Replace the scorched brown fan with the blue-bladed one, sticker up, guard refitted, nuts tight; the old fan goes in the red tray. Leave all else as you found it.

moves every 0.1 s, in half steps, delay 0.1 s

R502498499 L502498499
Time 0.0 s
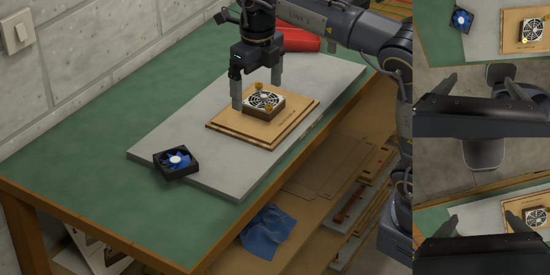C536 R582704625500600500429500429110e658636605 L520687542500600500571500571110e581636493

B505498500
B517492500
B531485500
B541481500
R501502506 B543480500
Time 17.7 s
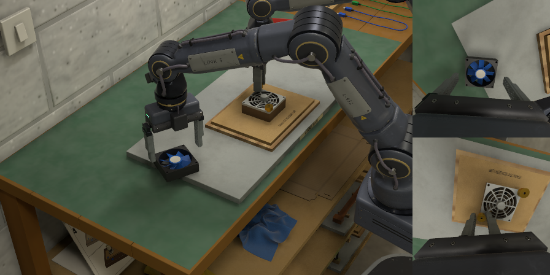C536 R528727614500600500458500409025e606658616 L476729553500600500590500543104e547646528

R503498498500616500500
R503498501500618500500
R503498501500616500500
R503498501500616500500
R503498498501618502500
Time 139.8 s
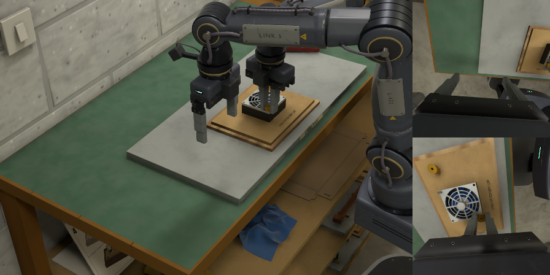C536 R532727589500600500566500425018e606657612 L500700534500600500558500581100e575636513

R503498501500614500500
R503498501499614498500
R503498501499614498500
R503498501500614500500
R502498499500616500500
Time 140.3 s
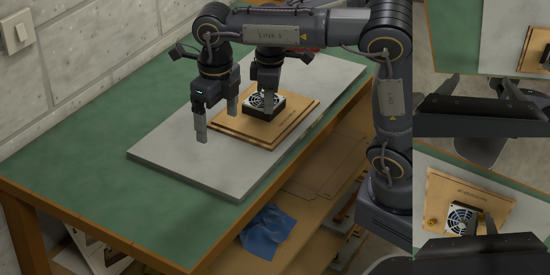C536 R532727589500600499472500404018e607655606 L500700534500600500558500581100e575636513

R502498499500614500500
R503498498500614500500
R504498500500614500500
R504498500500616500500
R504498500500612500500
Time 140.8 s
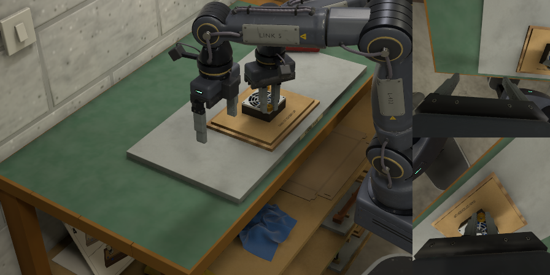C536 R532727589500600500403500474018e609654599 L500700534500600500558500581100e575636513

R504498500500610500500
R504498500500594500500
R503498501500572500500
R503498501500540500500
hold
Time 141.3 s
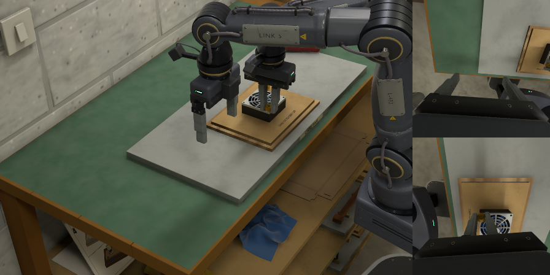C536 R532727589500600500417500555018e609655593 L500700534500600500558500581100e575636513

hold
hold
R503498498500502500516
hold
hold
hold
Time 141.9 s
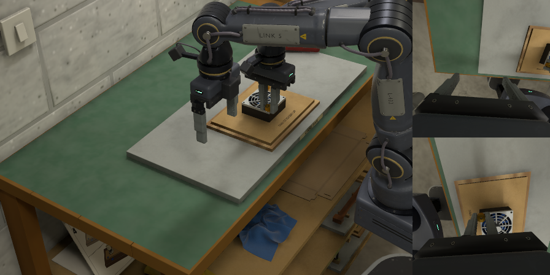C536 R532727589500600500420500561020e609655592 L500700534500600500558500581100e575636513

R503498501
hold
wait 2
R503486501500484500500
R503474501500464500500
R503468505500436500500
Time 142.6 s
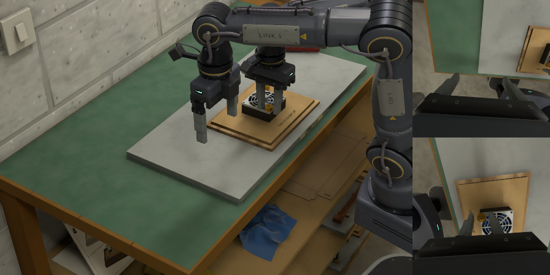C536 R532727589500600500418500558034e609655593 L500700534500600500558500581100e575636513

R503470514500414500500
R504478532500402500500
R505486550500398500500
R506492568500398500500
R507494577500400500500
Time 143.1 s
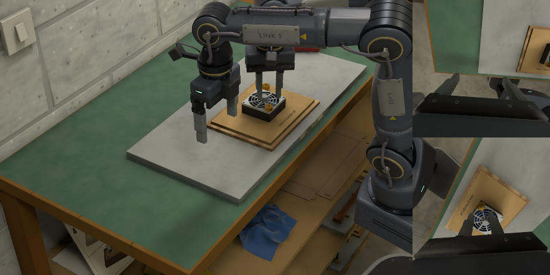C536 R532721595500600500401500487034e610653601 L500700534500600500558500581100e575636513

R507498581500400500500
R507498581500398500500
R506502579500398500500
R505502573501400502500
R505508562501398502500
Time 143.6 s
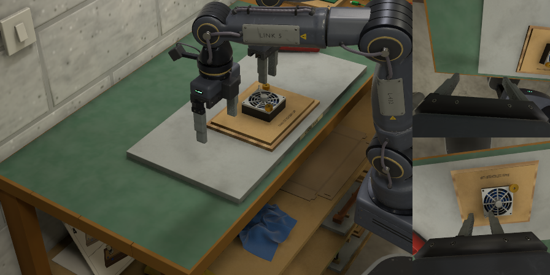C536 R533720616500600500447500415034e611653616 L500700534500600500558500581100e575636513

R504512544500398500500
R504524523502400499500
R502534508503402501500
R503532501501424502500
R503522501500452500500
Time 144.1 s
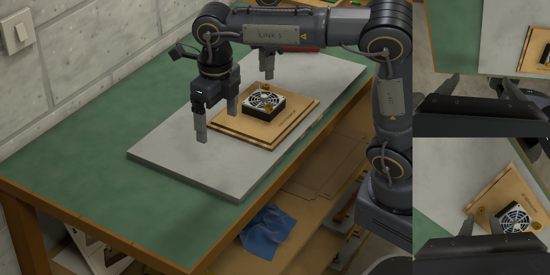C536 R533726625500600500534500406034e611656626 L500700534500600500558500581100e575636513

R503512501500474500500
R503506498500488500500
hold
hold
hold
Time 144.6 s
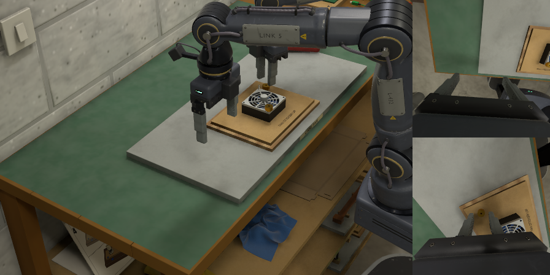C536 R533729625500600500556500417034e611657628 L500700534500600500558500581100e575636513

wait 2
R503510501500504500500
R503520501500508500500
R503526501
R502524499
R502516499
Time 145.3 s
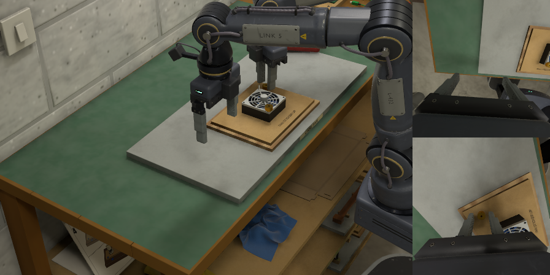C536 R533733626500600500553500415034e610657628 L500700534500600500558500581100e575636513

hold
R503500501
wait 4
R502498499500500500466
hold
hold
hold
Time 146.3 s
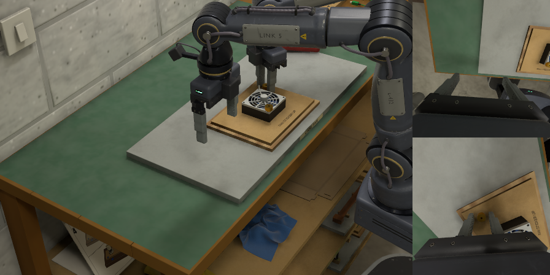C536 R533735625500600500553500415034e609658628 L500700534500600500558500581100e575636513

hold
hold
R504494500500492500500
R503486501500476500500
R503478501500450500500
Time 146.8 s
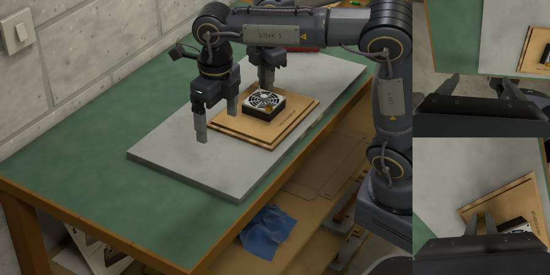C536 R533735625500600500554500416018e609658628 L500700534500600500558500581100e575636513

R503470501500422500500
R503460501501402502500
R503452501500396500500
R501452493500398500500
R494458481500398500500
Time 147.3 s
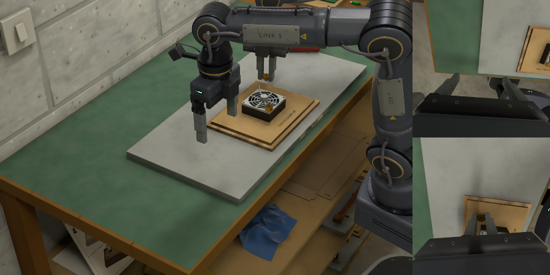C536 R533726626500600500595500470018e611658632 L500700534500600500558500581100e575636513

R488466470500396500500
R485474462500394500500
R486480464500396500500
R488484467500396500500
R491488475500410500500
